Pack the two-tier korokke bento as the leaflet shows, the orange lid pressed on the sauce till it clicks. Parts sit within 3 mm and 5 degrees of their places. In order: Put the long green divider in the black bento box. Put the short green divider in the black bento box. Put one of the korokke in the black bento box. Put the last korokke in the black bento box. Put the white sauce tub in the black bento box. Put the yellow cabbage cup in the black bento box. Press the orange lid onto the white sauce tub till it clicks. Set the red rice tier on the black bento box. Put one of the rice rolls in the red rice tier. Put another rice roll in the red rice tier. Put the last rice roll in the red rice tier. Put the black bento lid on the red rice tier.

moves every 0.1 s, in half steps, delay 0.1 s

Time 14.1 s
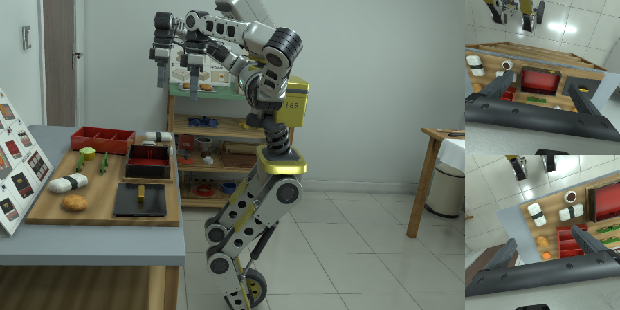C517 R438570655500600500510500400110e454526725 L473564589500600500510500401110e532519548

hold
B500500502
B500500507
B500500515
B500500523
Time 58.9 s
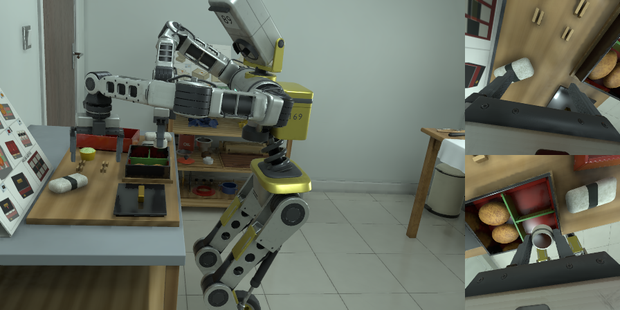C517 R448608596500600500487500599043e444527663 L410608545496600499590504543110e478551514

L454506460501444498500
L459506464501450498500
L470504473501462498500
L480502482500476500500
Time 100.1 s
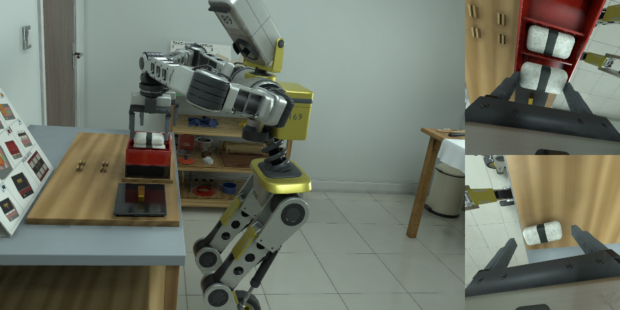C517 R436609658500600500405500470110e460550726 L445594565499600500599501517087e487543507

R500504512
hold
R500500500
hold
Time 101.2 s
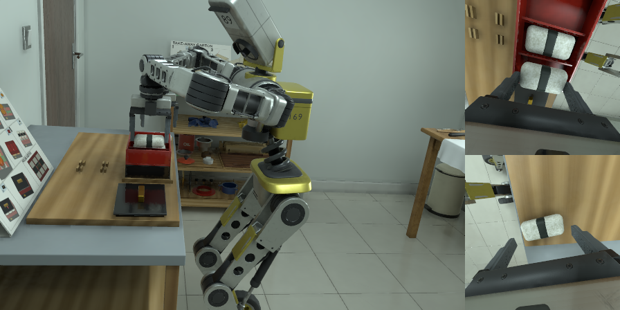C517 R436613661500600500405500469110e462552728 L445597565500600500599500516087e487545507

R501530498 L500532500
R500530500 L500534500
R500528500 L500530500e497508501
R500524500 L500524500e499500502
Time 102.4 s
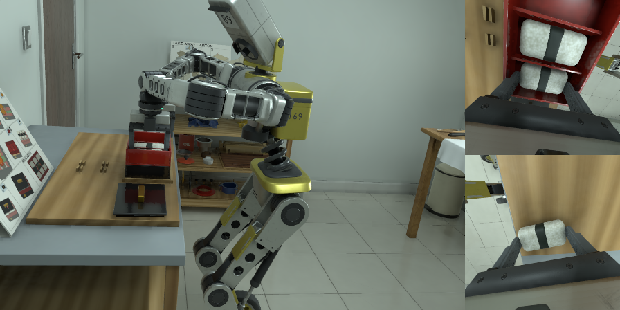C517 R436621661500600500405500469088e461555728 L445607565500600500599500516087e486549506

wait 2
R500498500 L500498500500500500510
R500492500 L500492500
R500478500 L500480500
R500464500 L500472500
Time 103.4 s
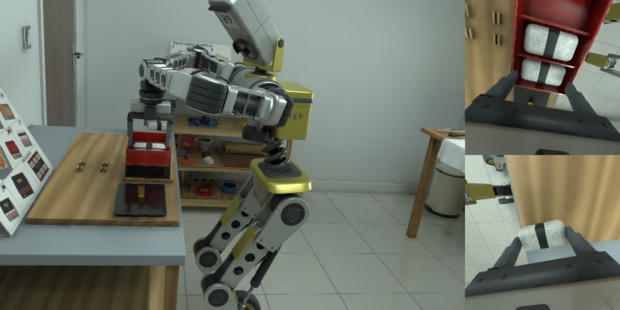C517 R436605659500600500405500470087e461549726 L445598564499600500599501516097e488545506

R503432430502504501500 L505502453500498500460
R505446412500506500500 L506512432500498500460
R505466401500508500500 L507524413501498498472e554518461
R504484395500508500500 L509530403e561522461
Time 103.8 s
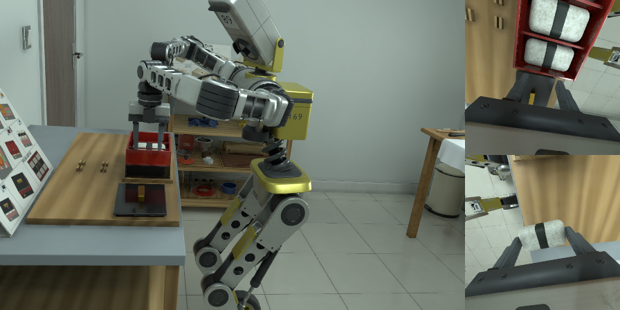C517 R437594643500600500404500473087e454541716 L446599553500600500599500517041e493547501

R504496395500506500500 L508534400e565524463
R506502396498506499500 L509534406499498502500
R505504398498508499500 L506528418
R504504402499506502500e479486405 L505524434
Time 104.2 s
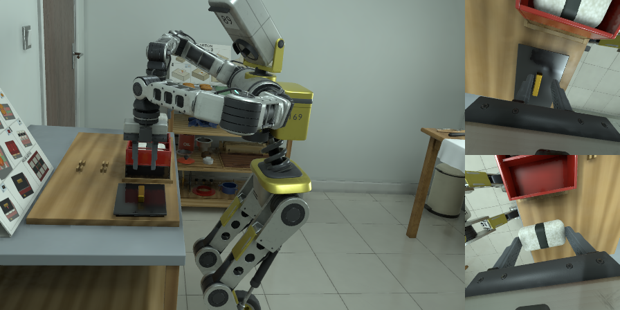C517 R438593621501600501402501478087e444536695 L448606532500600500598500518036e507552494

R503502411499506502500e488488413 L504518454
R504502424e493494426 L502510475
R502502442498504499500 L500504488
R501502458
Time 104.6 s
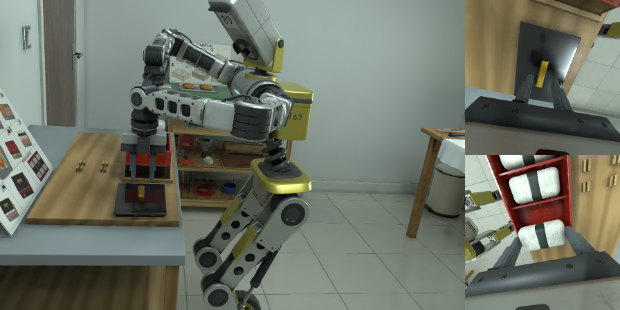C517 R440594602500600501402500482087e441534675 L449610524499600500598501518036e513555491

R500500474499502502500
R500500486
hold
hold
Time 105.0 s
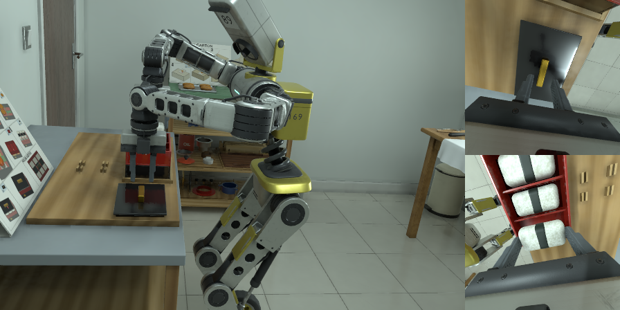C517 R440594597500600500401500484087e441534669 L449610523499600500598501518036e514555491

R500498500
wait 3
R500500500
hold
hold
R500506500 L499506502
R500514500 L499512502501500498500
R500524500 L499520502
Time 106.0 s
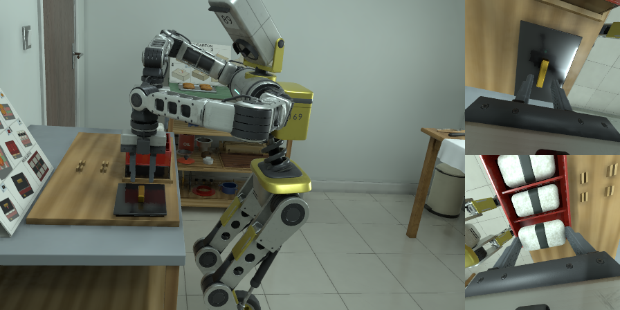C517 R440596597500600500401500484087e440535669 L449611524500600500598500518036e513555491

R500530500 L500526500
R500534500 L500530500
R502534501 L500530500
R500530500 L500526500
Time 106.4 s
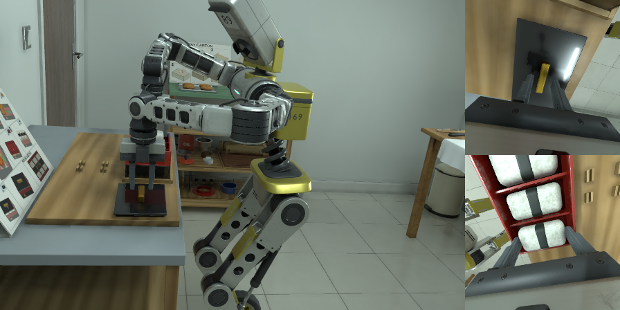C517 R440602597500600500401500484087e440537668 L448616524500600500598500518036e513556491

R500524500 L500520500
R500516500 L500514500
R500510500 L500508500500500500464
hold
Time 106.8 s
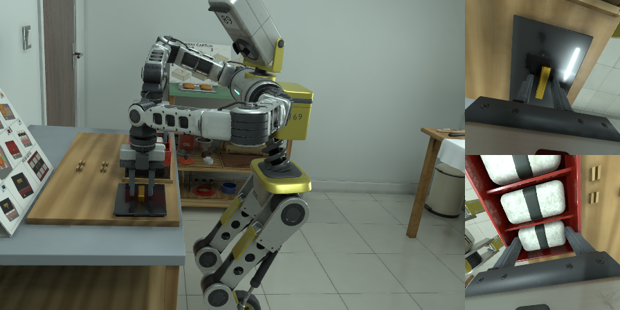C517 R440607597500600500401500484087e439540668 L448620524500600500598500518036e512558491

hold
R500500500
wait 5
R500496500500500500509 L500496500
R500492500 L500492500
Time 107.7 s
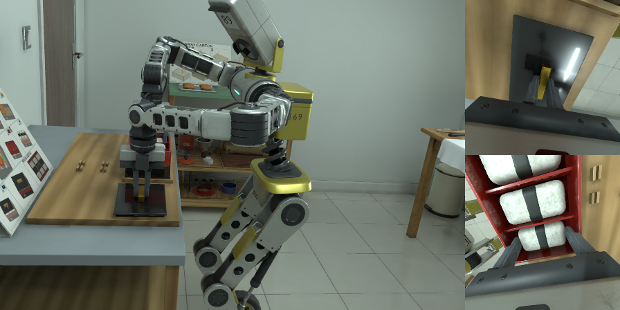C517 R440607597500600500401500484087e439540668 L448621524500600500598500518015e512558491

R500480500 L500480500
R500468500 L500464500
R498456503 L499444502
R495452508500500500514 L501432503
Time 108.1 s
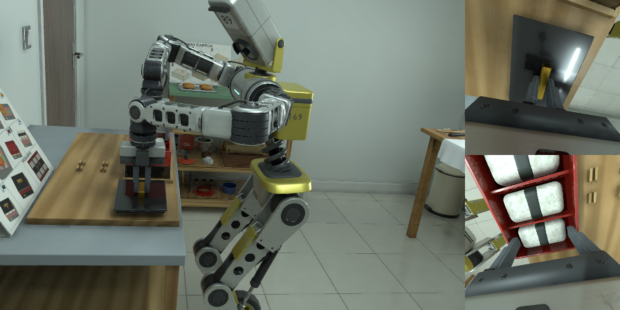C517 R440603597500600500401500484096e439538668 L448616524500600500598500518015e513557491

R485460519 L500424512e494468506
R475472531 L498422525e485466509
R461486549 L495428547
R451494561 L492442567
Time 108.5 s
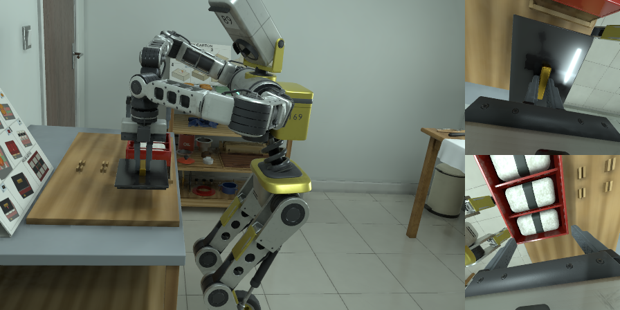C517 R436594601500600500401500484110e440535673 L448601526500600500598500518015e512551492

R443500568 L491460587498502499500
R441502571e507508555 L490478599
R441504571e509506552 L490494603
R444504566 L491502604
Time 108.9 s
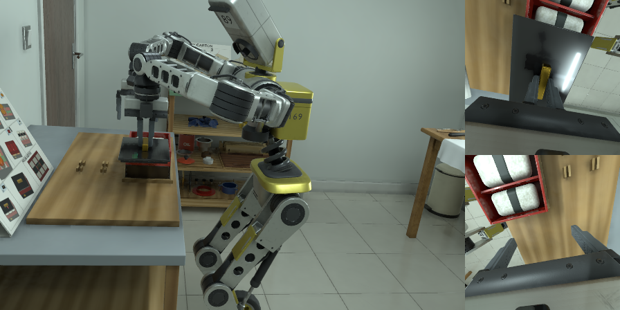C517 R425594615500600500401500484110e441537685 L446591544501600499598500517015e500546498

R453504557 L490506603502502501500e437482549
R462506547 L490506599e442480553
R474504533 L492504588
R485504519 L494504575
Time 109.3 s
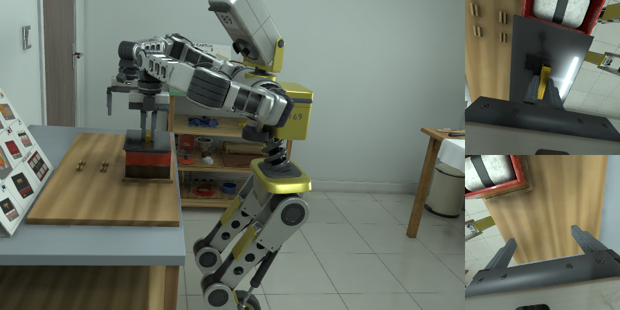C517 R413595629500600500401500484110e443539695 L444593569500600499599500516015e483541512

R493502507 L493504558
R496500502 L496502543
L497500527
L498500513
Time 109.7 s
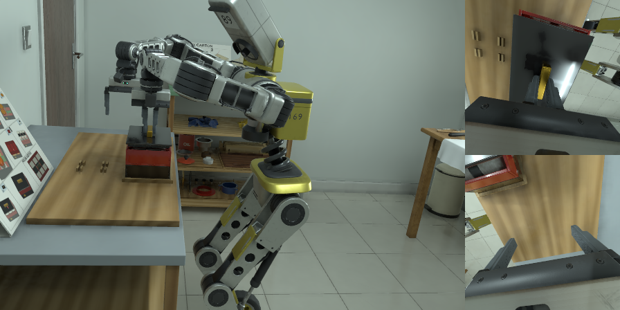C517 R412595630500600500401500484110e443540696 L442593581500600500599500517015e477540518

L499500504
hold
hold
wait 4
L499504502500502500500
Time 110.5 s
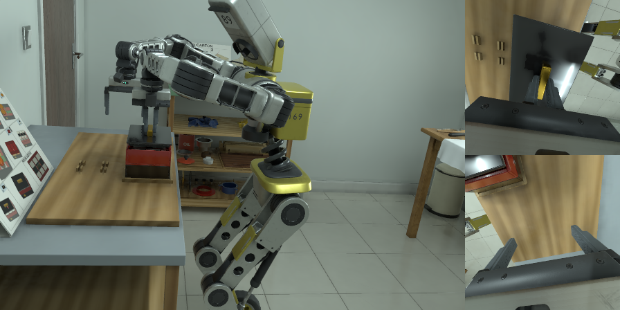C517 R412595630500600500401500484110e443540695 L442593582500600500599500517015e477540519

L499510502
L499516502
L502516501
L502512501
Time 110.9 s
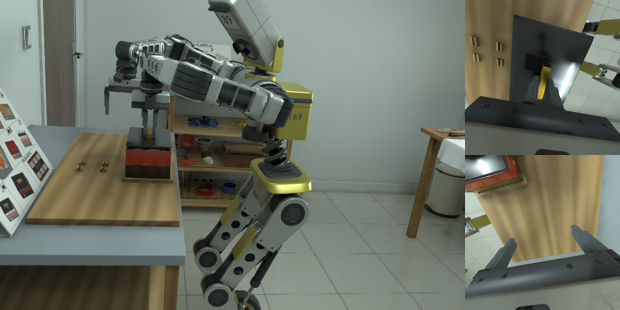C517 R412595630500600500401500484110e443540695 L442596582500600500599500516015e477541519

L500508500
hold
hold
hold
L500502500500500500515
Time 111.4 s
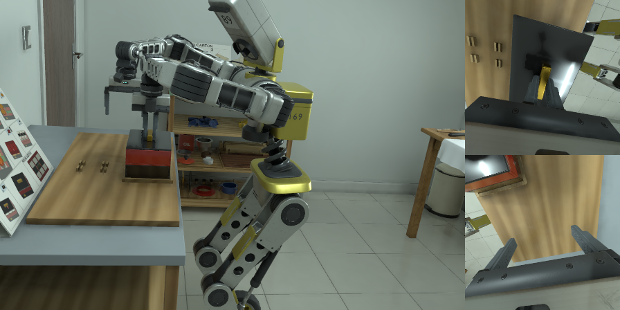C517 R412595630500600500401500484110e443540695 L442598582500600500599500516015e476542519

hold
hold
hold
L500496500
L500490500
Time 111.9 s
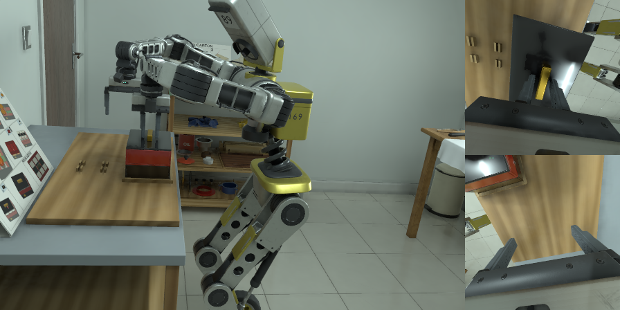C517 R412595630500600500401500484110e443540695 L442598582500600500599500516030e476542518

L500474500
L500454500
L504440491500500500540
L510440473500500500540
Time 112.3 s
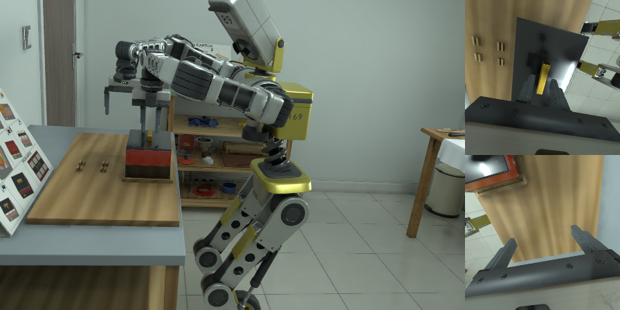C517 R412595630500600500401500484110e443540695 L442592582500600500599500516030e477540519

L518452450500500500540
L526472428498500499540e552490450
L529488416498500499534
L531496413500500500500
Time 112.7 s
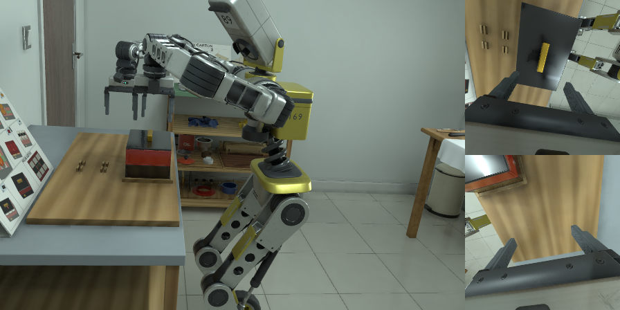C517 R412595630500600500401500484110e443540696 L446582572500600500599500516105e485537512

L531500413
L529500419
L525500433
L516500453
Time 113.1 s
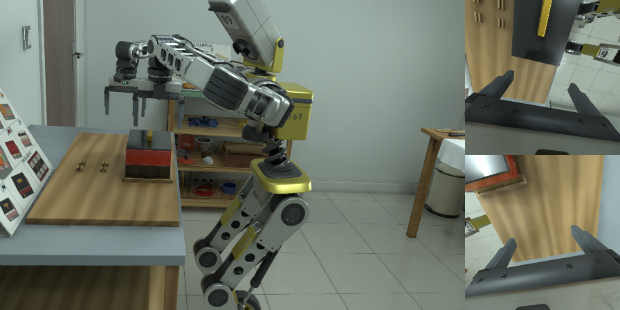C517 R412595630500600500401500484110e443540696 L453581553500600500599500516109e499541500

L510500473
L503500488
L501500496
hold
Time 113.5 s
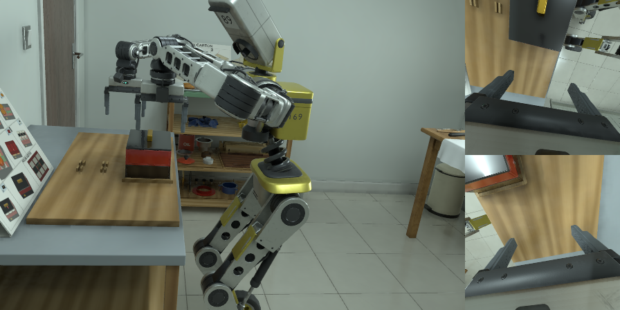C517 R412595630500600500401500484110e443540696 L456581546500600500599500516109e505543496

hold
hold
hold
hold
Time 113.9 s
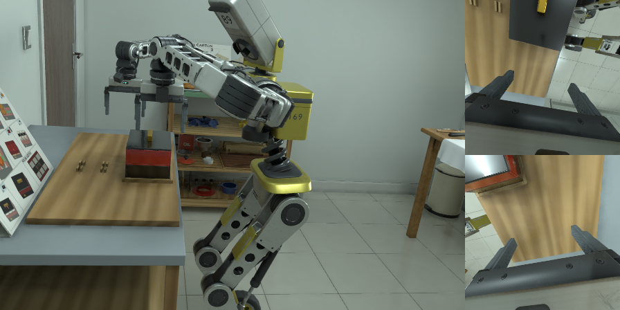C517 R412595630500600500401500484110e443540695 L456581546500600500599500516109e505543496

hold
hold
hold
hold
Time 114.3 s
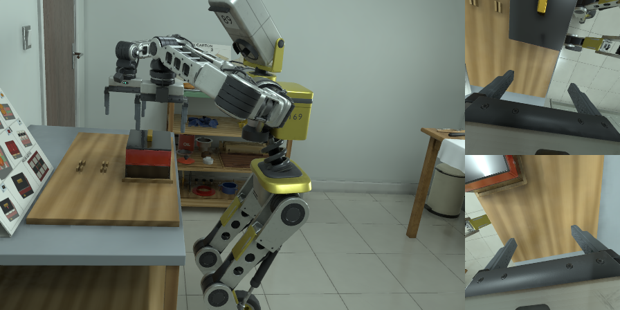C517 R412595630500600500401500484110e443540695 L456581546500600500599500516109e505543496

done
